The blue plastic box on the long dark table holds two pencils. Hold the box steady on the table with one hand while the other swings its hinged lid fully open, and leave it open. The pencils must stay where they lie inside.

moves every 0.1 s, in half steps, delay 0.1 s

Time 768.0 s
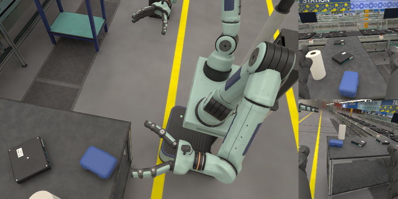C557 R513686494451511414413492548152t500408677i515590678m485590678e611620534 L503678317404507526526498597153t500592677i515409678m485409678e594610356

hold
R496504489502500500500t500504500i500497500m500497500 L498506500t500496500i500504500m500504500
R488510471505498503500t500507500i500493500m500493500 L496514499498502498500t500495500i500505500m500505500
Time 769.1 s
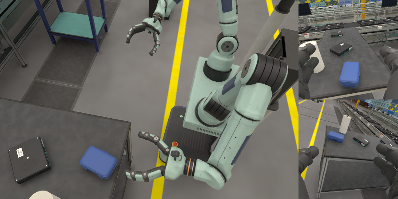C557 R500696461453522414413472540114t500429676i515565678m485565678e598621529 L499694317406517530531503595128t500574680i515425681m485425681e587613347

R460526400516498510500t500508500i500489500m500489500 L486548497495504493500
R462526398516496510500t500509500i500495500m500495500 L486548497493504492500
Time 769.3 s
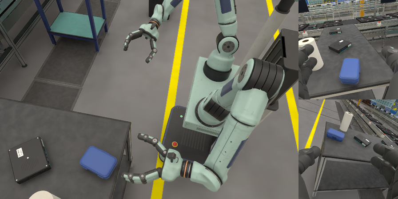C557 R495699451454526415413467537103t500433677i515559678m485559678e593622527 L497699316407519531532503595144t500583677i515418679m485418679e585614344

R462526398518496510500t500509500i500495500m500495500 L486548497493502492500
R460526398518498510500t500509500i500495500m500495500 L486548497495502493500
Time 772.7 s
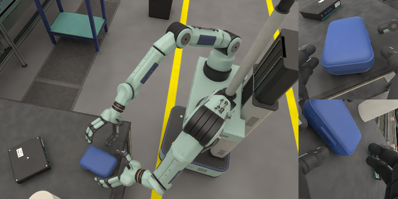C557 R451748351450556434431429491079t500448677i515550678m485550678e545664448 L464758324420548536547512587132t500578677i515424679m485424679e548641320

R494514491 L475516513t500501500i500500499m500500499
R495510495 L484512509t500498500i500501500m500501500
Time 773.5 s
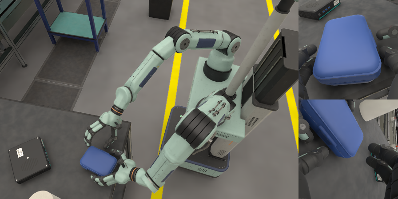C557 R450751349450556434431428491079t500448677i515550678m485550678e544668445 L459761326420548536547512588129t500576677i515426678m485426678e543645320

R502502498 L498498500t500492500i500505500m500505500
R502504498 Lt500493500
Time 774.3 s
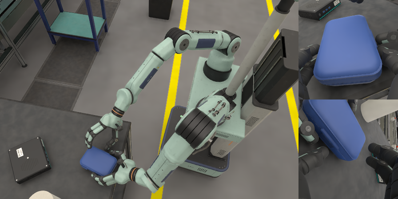C557 R451752347450556434431428491079t500448677i515550678m485550678e544670445 L459761326420548536547512588111t500569677i515436678m485436678e543645320

R502500490 Lt500496500i500505500m500505500
R500500492 L500502500t500496500i500505500m500505500
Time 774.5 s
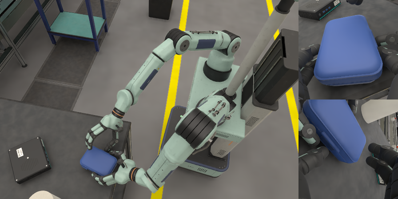C557 R451752346450556434431428491079t500448677i515550678m485550678e544670444 L459761326420548536547512588106t500567677i515438678m485439678e543645320

R497500493 L500506500498500500500t500496500i500505500m500505500
R495498493 L500508500t500496500i500501500m500505500
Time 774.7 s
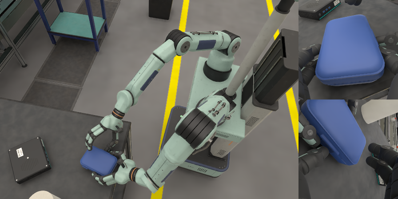C557 R451752345450556434431429491079t500448677i515550678m485550678e545670442 L459761326420548536547512588102t500565677i515440678m485441678e542645320

R495496493 L502510500496500501500t500501500m500505500
R497494495 L502512500m500505500
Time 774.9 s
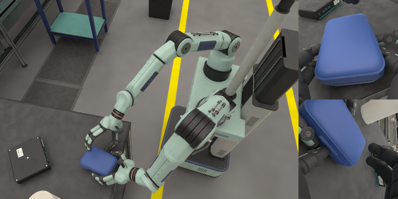C557 R451752344450556434431428491079t500448677i515550678m485550678e546671440 L459762326420548535547514587100t500564676i515440678m485444678e542646320

R498488498 L500514500496500501500t500489500i500510500m500507500
R500482498 L500514502496500501500t500476499i500519500m500515499
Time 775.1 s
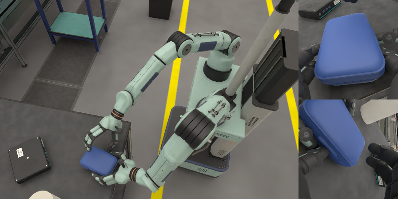C557 R451751344450556434431428491080t500447677i515550678m485550678e546671439 L459762326420548535547514587100t500565676i515440678m485445678e542646320

R498480498 L500516500494500501500t500466497i500526499m500523498
R498478498 L500518498t500468498m500523498
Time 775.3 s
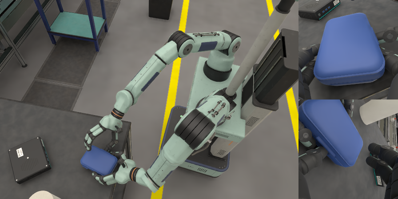C557 R451750344450556434431428491082t500445677i515550678m485550678e547670439 L459762326419548535547514587097t500562676i515441678m485445678e542646320

R499476496t500505499 L500518498491500502500t500467497i500527498m500525497
R499474496t500508499 L500520498489500502500
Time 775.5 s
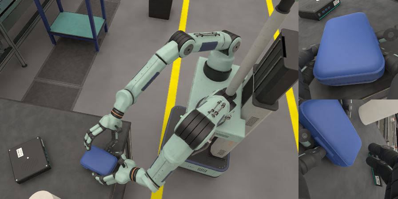C557 R451749344450556434431428491086t500441677i515550678m485550678e548669438 L459762326419547535547515587096t500561676i515441678m485446678e542646320

R499472496t500511499 L500522498489500502500
R499470494t500514500 L500524498489500502500
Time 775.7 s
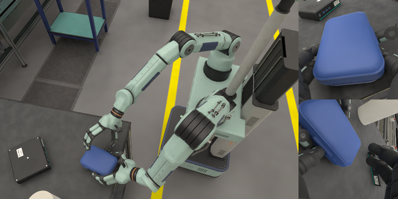C557 R450747344450556434432428490089t500438676i515550678m485550678e549669437 L459762326419547535546516587096t500561676i515440678m485446678e542646319

R499470494t500517500 L500524500487500501500
R498488498t500512500 L500524500
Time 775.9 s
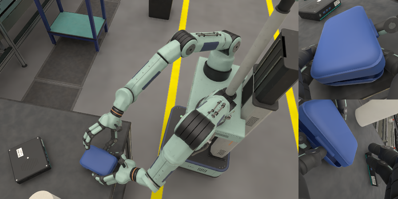C557 R451743343450556434432428491081t500447676i515550678m485550678e549668437 L459762326419547535546515587097t500561676i515439678m485446678e542647319

Rt500508499
hold
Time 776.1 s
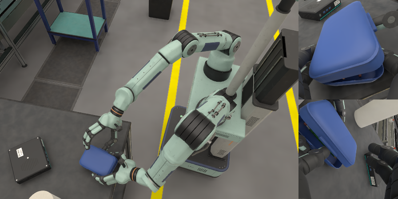C557 R451742343450556434431428491076t500451676i515550678m485550678e551667436 L459762326419547535546515587097t500561676i515438678m485446678e542647319

R496504501t500504500
Rt500502500
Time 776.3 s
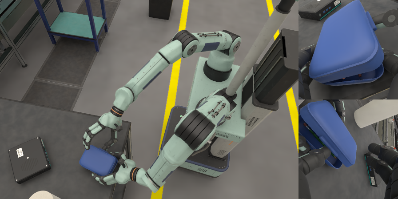C557 R451742343450556434431428491075t500452676i515550678m485550678e551667436 L459762326419547535546515587097t500561676i515438678m485446678e542647319

Lt500476499i500523500m500519499
R493506496t500501500 L502520498487500503500t500492500i500508500m500506500
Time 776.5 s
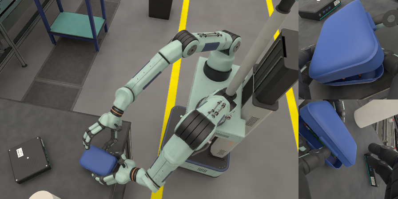C557 R451742343450556434431428492075t500452676i515550678m485550678e551667436 L459762326419547535546515587097t500561676i515438678m485446678e542647319

R490508492 L502518500489500502500t500501500i500500501m500499500
R490510490t500500501 L502514500491500502500i500500499
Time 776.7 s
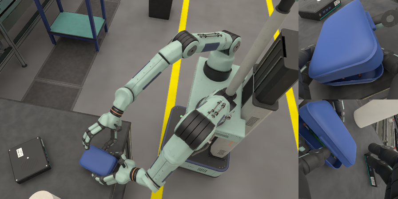C557 R450743342450556434431428492076t500452676i515550678m485550678e551667435 L459762326419547535546514588099t500561676i515436678m485444678e542647319

R492508490t500499500 L500510500491500502500t500502500i500501500
R496504491t500498500 L500506500494500501500i500501500m500501500
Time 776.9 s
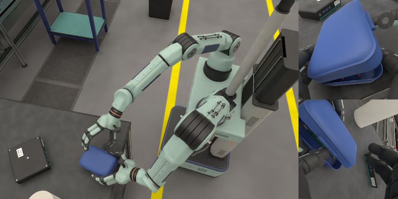C557 R449743342450556434431428491076t500452677i515550678m485550678e551669434 L459762326419547535546514588101t500561676i515435678m485442678e542647319

Rt500498500 L500502502t500505500i500499500m500499500
R498502500t500498500 L500498502496502501500t500509500i500495500m500493500
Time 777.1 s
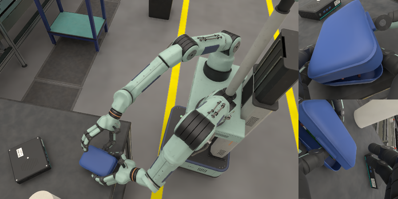C557 R449744341450556434431428491077t500450676i515550678m485550678e551670433 L459762326419547535546514588101t500562675i515434677m485442678e542647319

Rt500498500 L502496502500500500500t500513501i500491501m500487500
L507496497502498500500t500515500i500489500m500485500
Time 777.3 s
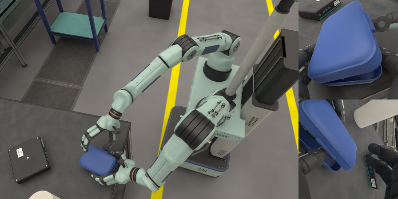C557 R449744341450556434431428491078t500449677i515550678m485550678e551670433 L459762326419547536547514587109t500567676i515432678m485439678e542646320

L511498494502496498500t500513500i500490500m500487500
L519498490505492497500t500510500i500491500m500490500
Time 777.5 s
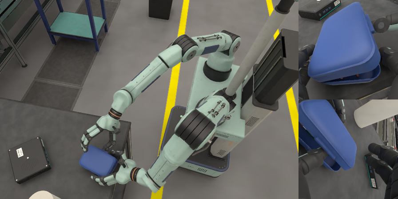C557 R449744341450556434431428491079t500448676i515550678m485550678e551670433 L460762326419547535545513588131t500578676i515423678m485427678e543646319

L523498488509490498500t500505500i500494500
L525496489511490496500t500500501i500498500
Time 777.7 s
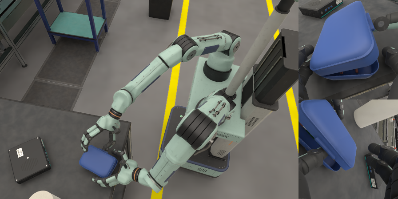C557 R449744341450556434431428491079t500448676i515550678m485550678e551670433 L462762325418547533543510590140t500583676i515418678m485423678e543645320

L521496490509490496500i500501500
L514494493507492497500i500503500
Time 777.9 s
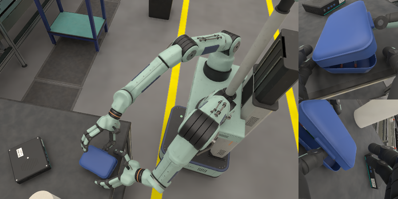C557 R449744341450556434431428491079t500448676i515550678m485550678e551670433 L465761324418547532540506592141t500582676i515417678m485421678e544645319

L509496496504494499500t500499500
hold
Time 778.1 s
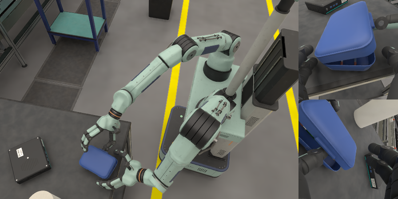C557 R449744341450556434431428491079t500448676i515550678m485550678e551670433 L466761323417547531537504593139t500582677i515419678m485421678e545644319

L502500500
hold
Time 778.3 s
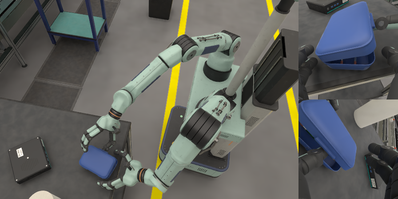C557 R449744341450556434431428491079t500448676i515550678m485550678e551670433 L466761323417547531536503593138t500581677i515420678m485421678e546644319

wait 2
Lt500490502i500494500m500514502
Lt500474505i500485495m500521503
Lt500474505i500480492m500521503
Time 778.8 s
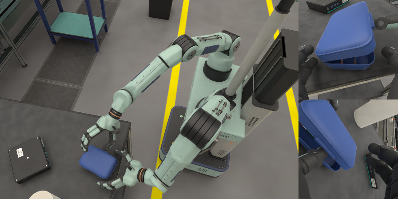C557 R449744341450556434431428491079t500448676i515550678m485550678e551670433 L466761323417547531536503593136t500579677i515419678m485423679e546644319

Lt500480502i500480491m500521501
Lt500487500i500483492m500521500
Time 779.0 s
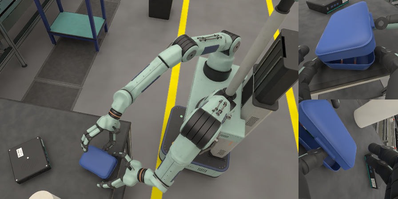C557 R449744341450556434431428491079t500448676i515550678m485550678e551670433 L466761323417547531536503593116t500559681i515404673m485439681e546644319

Lt500486500i500488494
Lt500482500i500491495
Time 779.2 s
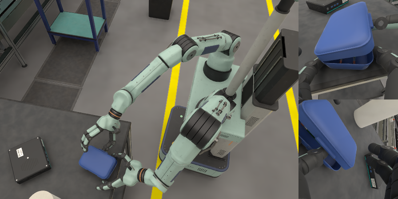C557 R449744341450556434431428491079t500448676i515550678m485550678e551670433 L466761323417547531536503593119t500559681i515396669m485440681e546644319

Lt500478500i500492496
Lt500476500i500494497
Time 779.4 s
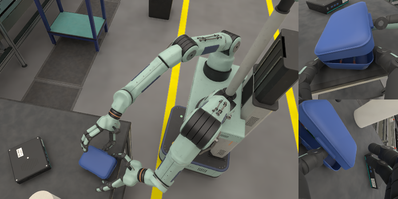C557 R449744341450556434431428491079t500448676i515550678m485550678e551670433 L466761323417547531536503593121t500558681i515390666m485440681e546644319

Lt500478499i500494497m500522500
Lt500481499i500494496m500525500
